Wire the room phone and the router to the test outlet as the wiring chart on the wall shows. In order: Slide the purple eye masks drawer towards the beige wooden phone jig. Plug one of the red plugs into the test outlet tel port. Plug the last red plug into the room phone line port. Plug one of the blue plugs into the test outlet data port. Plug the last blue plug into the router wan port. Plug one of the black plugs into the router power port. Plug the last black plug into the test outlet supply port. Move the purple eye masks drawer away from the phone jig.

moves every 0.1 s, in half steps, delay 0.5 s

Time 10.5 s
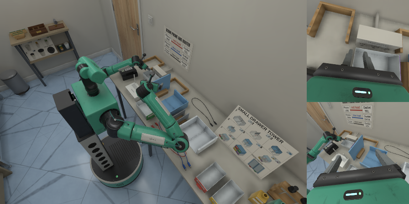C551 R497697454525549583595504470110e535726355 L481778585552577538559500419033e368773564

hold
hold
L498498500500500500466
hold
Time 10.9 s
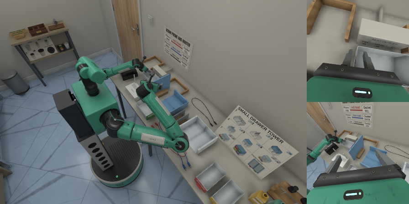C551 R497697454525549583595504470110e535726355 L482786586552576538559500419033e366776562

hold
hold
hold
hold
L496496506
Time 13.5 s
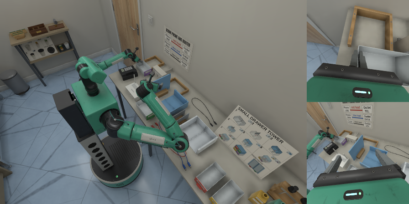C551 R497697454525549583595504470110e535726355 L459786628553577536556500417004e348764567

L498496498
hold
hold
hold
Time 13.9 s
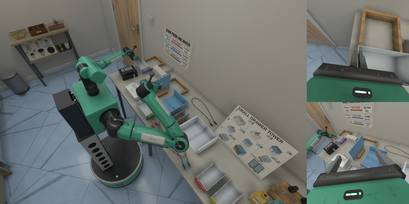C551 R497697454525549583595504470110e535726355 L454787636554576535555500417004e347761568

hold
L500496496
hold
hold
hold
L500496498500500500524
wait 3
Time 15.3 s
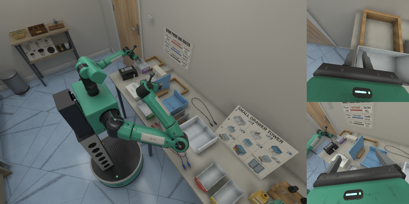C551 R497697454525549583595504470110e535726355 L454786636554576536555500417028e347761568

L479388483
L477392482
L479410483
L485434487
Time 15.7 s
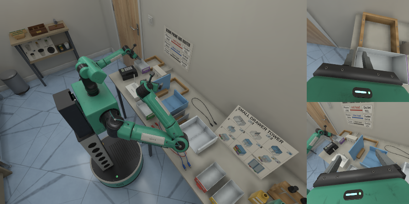C551 R497697454525549583595504470110e535726355 L454780636554576536555500417028e347759569

L489456491
L492474493
hold
hold
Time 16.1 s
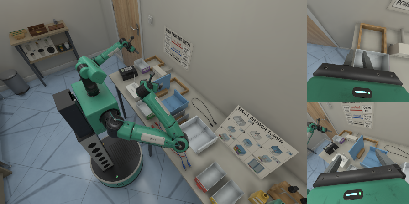C551 R497697454525549583595504470110e535726355 L450757633554576536556500417028e345751572

hold
R498496496 L500494496
R498486496e500490500 L500486496e508494501
R500474498e500478500 L498472498e506480500
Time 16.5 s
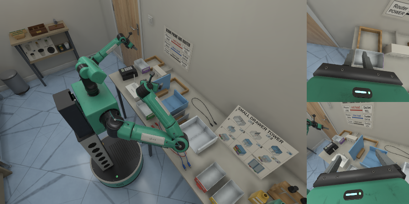C551 R497697454525549583595504470110e535727355 L447747632554576536555500417028e344747573

R500462498e500468502 L498460498e506468500
R498452496e502458504 L498452496e508460503
R498452496e502458504 L500452496e508460503
R498458496e500464502 L498456498e508464501
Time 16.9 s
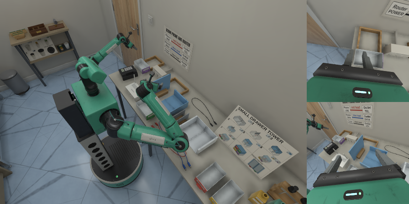C551 R497697454525549583595504470110e535726355 L447747632554576536555500417028e344747573

R500458498e500462500 L500456498e506462500
R500460498e500462498 L500458498e504462500
R498460496e500464500 L498460496e504464500
R498458496e500464502 L498458496e504462500
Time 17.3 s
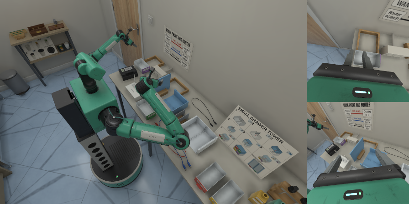C551 R497688454525549583595504470110e535719356 L447738632554576536555500417028e345740573

R498458496e500462500 L498456498e504460500
R498460496e500464498 L498458498e504462500
R498462496e500466498 L500460496e506464500
R500460496e500464500 L500458496e506462500
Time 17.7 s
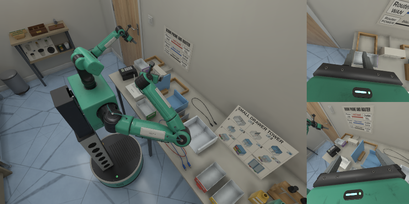C551 R497679454525549583595504470110e535710356 L447729632554576536555500417028e345731574

R500458496e500462500 L498458496e504462500
R498458498e500462500 L498458498e504462500
R498464498e498466498 L498462498e504462500
R498474496e498474494 L500470496e502466498
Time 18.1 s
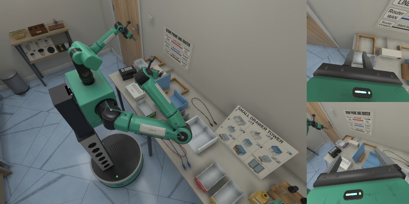C551 R497670454525549583595504470110e535701356 L447720632554576536555500417028e345723574

R498486496 L500484496
R500494496
L498496498
hold
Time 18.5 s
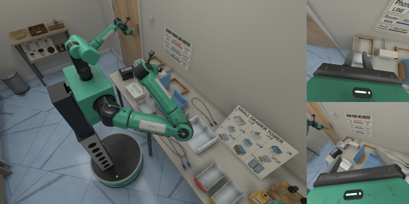C551 R497661454525549583595504470110e535692356 L447711632554576536555500417028e345714573

hold
L498496496
B499497496
R498498496 B495490484
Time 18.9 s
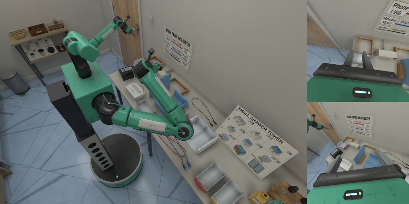C551 R497659454525549583595504470110e535688355 L447709632554576536555500417028e345709573

B489481468
B484473454
B480466443
B477461435
B475459431
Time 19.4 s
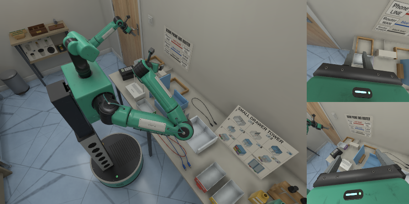C551 R497659453525549583595504469110e535688354 L448709632554576535555500416028e346709573

B476460432
B478463437
B481467445
B485474457
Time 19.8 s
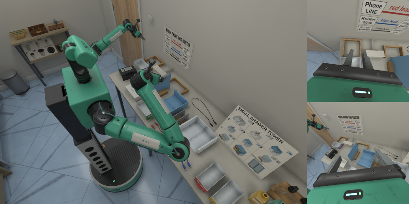C551 R502659425536549579590504457110e525688322 L477709608558576528543500410028e366709564

B491483471
B496493486
hold
hold
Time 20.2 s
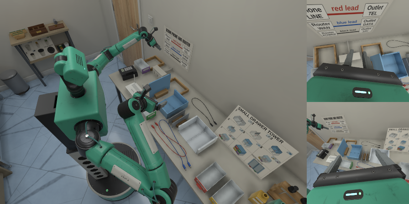C551 R501659381551549570580504440110e503688276 L513708566562576516524500403028e397709545

hold
hold
hold
hold
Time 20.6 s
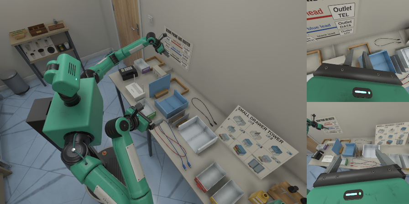C551 R497659361558549566574504432110e490688257 L527708544564576510515501401028e409709535

hold
hold
hold
R498504498502500502460 L493504484502502502503
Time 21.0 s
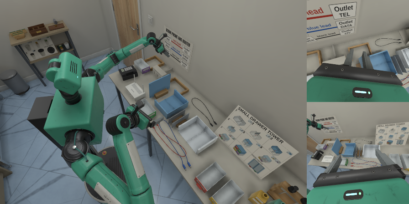C551 R497659363557549565574504432110e490688257 L527709546564576510515500401028e409709535

R500514500502500502460 L488512465504506504500
R504526504504498506460 L482526443506512506500
R507538510505498508460 L477538422507516510500
R511550515507498512472 L474546408509518513500
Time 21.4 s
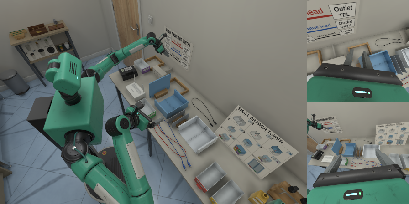C551 R497659363557549565574504432110e490688257 L527709545564576510515500401028e409709535

R513560519509498517500 L472548400509520515500
R513566521509498517500 L471550396507522514500
R513568521509496519500 L471552396507524514500
R513568521509496519500 L468552398507524514500
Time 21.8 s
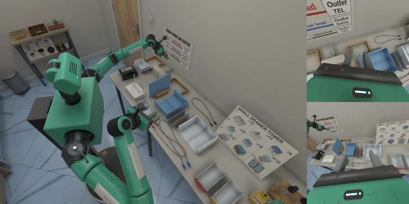C551 R498662364556550566574507433062e489691257 L525712538562578509510503401031e407710535

R515568521509496519500 L468550400505524514500
R515568523509496521500 L470552400505524512500
R515568523507498520500 L470554398505524512500
R515568521507498520500 L470554398505526514500
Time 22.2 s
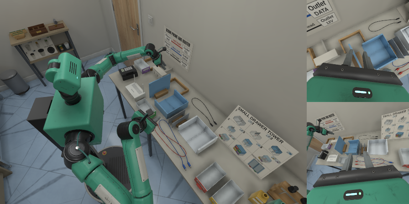C551 R501675368549552570573519435034e487703257 L519723518555583506495510401031e405711535

R515568521507498520500 L472552402503526514500e538544472
R515568521505498520500 L472552402503526514500e536546470
R515568523503496520500 L470556402503526514500e538544466
R515566523503496520500 L470556402501528514500e536544464
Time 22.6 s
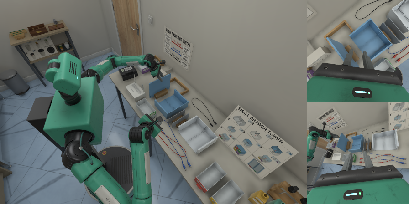C551 R505691374539554575571534439034e482716257 L512735496547588501476514404031e407716533

R513564521503498518500 L470560404499528514500
R511556519503500516500 L472562406499528514500
R509550515501498514500 L474566410501528516500
R509538511501498510500 L475572418501528516500
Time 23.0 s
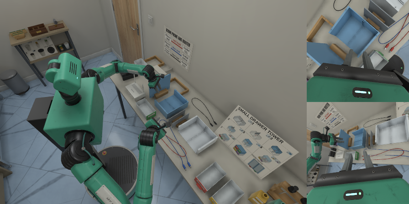C551 R509707379529556578566548442034e477726259 L506747474537593496456513411031e414725528

R507530508500500506500 L479578428499524514500
R501520508500500504500 L483576451499518510500
R500510504 L490566473500512506500
R498502502500500502500 L495548490
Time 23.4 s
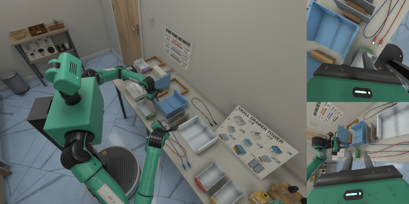C551 R512721384519557580559558444034e475733262 L500761453525596490437508423031e421735519

R498500500 L498528498
L498512500500500500500
hold
hold
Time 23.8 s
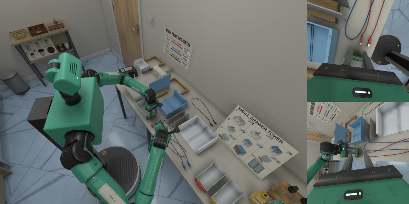C551 R514728386514558580556562445034e474736264 L496778438513598487424501435031e426743511

R498498500
hold
hold
hold
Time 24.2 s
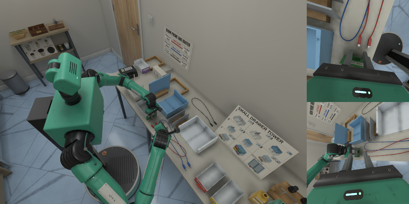C551 R514729386514558580556562445034e474736265 L495785436511598487422500437031e425745510

hold
R496496500 L500500502
hold
R496498498 L498500500
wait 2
R498498500 L498510498500498500500
L498524496
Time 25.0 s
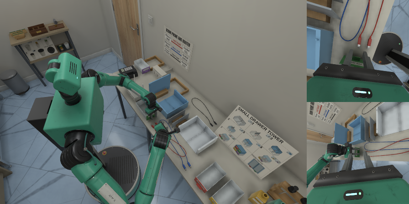C551 R514729386514558580555562445034e474736265 L495785436511598487422500437031e425745510

L499540492500496500500
L499548492500496500500
L499544492
L500530494500498500500
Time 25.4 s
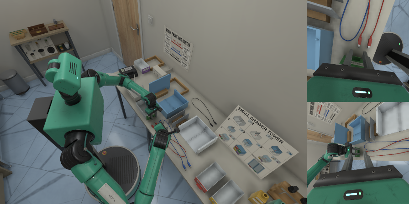C551 R514729386514558580556562445034e474736264 L495786436511598487422500437031e425745510

L498520498
L498514498
hold
hold
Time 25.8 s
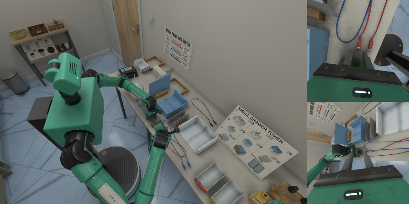C551 R514729386514558580555562445034e474736264 L495794435511599487424500435031e424748508

hold
L500506500
hold
hold
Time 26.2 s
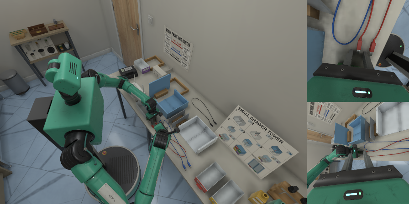C551 R514729386514558580556562445034e474736264 L496799434511599487425500434031e423749506

hold
L500502498
L500500498500500498469
L500498498
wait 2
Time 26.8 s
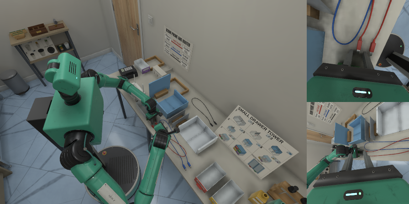C551 R514729386514558580556562445034e474736264 L496799434511599487425500434031e423749506

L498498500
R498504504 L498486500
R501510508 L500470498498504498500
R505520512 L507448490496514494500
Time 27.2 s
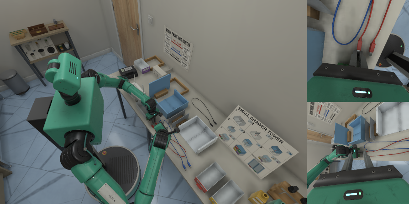C551 R514729386514558580555562445034e474736264 L496799434511599487424500434007e423749506

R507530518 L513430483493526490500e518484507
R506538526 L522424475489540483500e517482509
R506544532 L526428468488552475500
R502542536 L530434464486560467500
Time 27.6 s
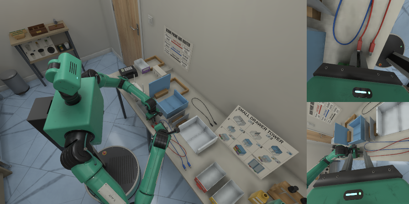C551 R514730387514558580556562445034e474737265 L496797434512598487424500435007e423749506

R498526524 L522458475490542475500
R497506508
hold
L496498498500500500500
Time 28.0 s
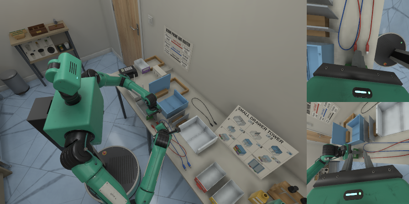C551 R516737392514558580556562445034e474740268 L500782430518596477411505455000e426745508

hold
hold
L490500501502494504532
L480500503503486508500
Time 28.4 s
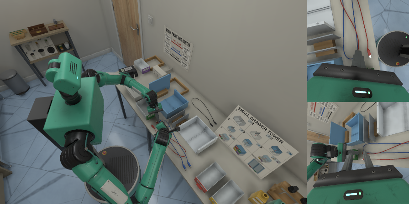C551 R517742396514558580556562445034e473743272 L504775426524591467404516477000e428742511

L466502506505472514500
L453506509509460523500
L443512510510454525500
L443518510513452523500
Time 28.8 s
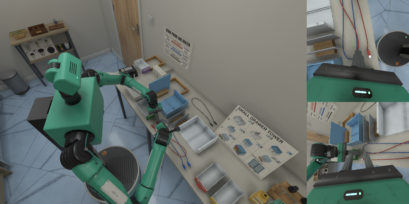C551 R517742396514558580556562445034e473743272 L503775426523591467404516476000e428742511

L453530509511464517500
L470536506507478510500
L484532503504488504500
L494520502
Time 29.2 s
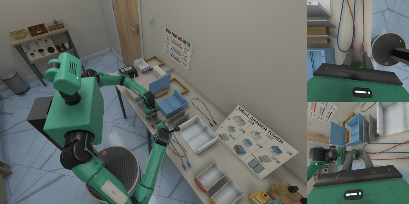C551 R517742396514558580556562445034e473743272 L495777427518596477411505455032e427743510

L498510500
hold
hold
hold
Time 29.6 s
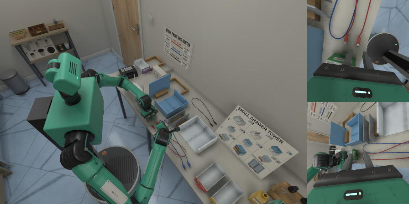C551 R517742396514558580556562445034e473743272 L487783429511598487424500435032e424747508

hold
L498510498
L500524496
L504540496500502502500
L504548494
L502542494
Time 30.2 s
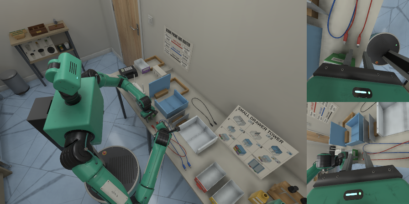C551 R517742396514558580556562445034e473743272 L487786429512598487425500434032e423748508

L502530496
L500520498
L498514498
hold
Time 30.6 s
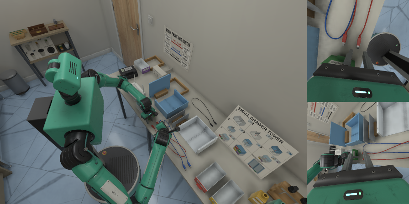C551 R517742396514558580556562445034e473743272 L487791429511599487424500435032e422749507

hold
L500504498
hold
hold
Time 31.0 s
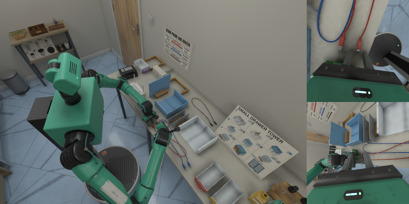C551 R517742396514558580556562445034e473743272 L488798428511599487424499435032e421751505

L498504500500500500468
hold
hold
L500504498
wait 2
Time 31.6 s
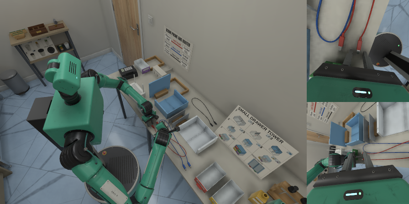C551 R516742396514558580556562445034e473743272 L488799428511599487424500435032e421751505

R496502498 L498496498
R490506495 L500482498498502498500
R481512491500500496500 L505456492496512494500
R469520486500500494500 L509432483491528485500
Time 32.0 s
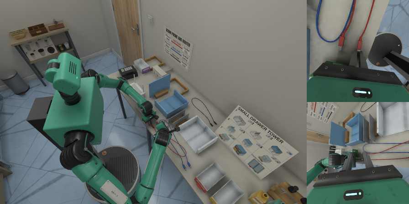C551 R516742396514558580556562445034e473743272 L488799428511599487424500435007e421751505

R459532483500498494500 L516428475487546477500
R453544485500498494500 L522438469486560467500
R456550493500500494500 L524450463487566459500e499480520
R466548506500500494500 L526456464487566455500
R477542515 L526462464491566449500
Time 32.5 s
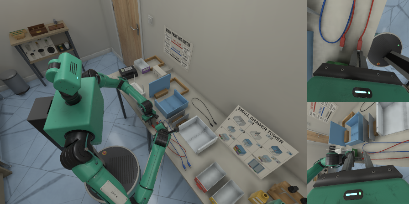C551 R515744395515558580556562445034e471744271 L489795427512598485422500438007e422750506

R487534519 L527466462493564445500
R493522520 L529468462496560442500
R495514514 L528468464498556440500
R498506506 L524472465500546444500
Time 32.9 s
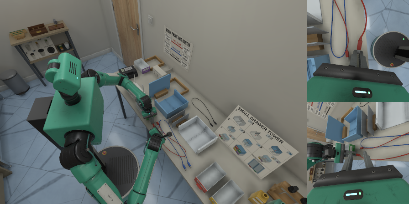C551 R506753392517557580559559445034e462748265 L494781421525592468405517475007e424744511

R498502502 L520476469501536452500
L516482475500526462500
L509488483500516474500
L503492490501508486500
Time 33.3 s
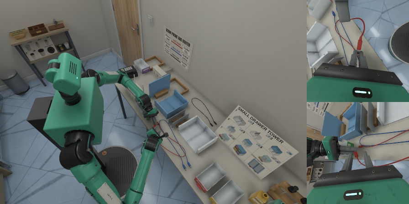C551 R503761396517557580560558446034e459752268 L500774412538576448417554518007e423741514

hold
hold
L500498500500502500500
hold
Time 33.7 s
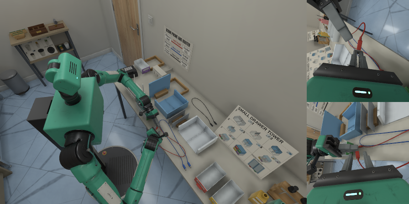C551 R503762397517557580560558445034e459753269 L505769406547560436450578537007e423739515

hold
hold
hold
R495510510500498498500
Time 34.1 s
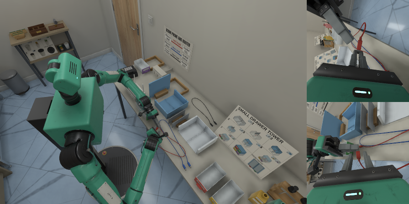C551 R503762397517557580560558445034e459753269 L505768404548558434457581539007e424739515

R495520520502498498500
R495522522
R495516518
R495508510500500498500
hold
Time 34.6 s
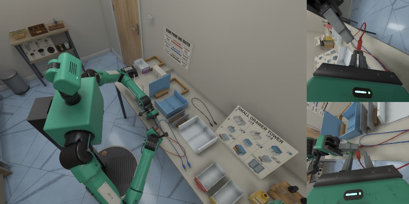C551 R503762397517557580560558445034e459753269 L506768405548558434457581540007e424739515

hold
R498498498500500500466
hold
hold
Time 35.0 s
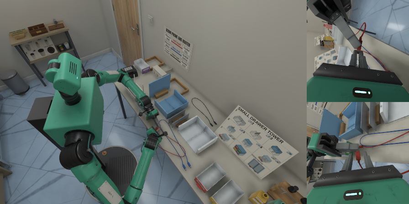C551 R502766401517556581561558447034e458756273 L506768405548558434457581540007e424739515

R498498500
hold
hold
L496500498500500500521
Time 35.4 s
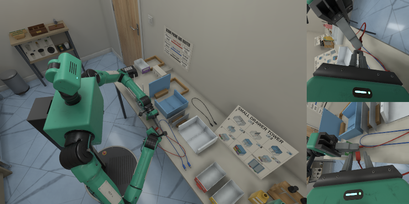C551 R502767402517556581562558447024e458756273 L506768404548558434457581540007e424739515

hold
L498498498
hold
L500496506
L501490520
R499496492498500498500 L501480540
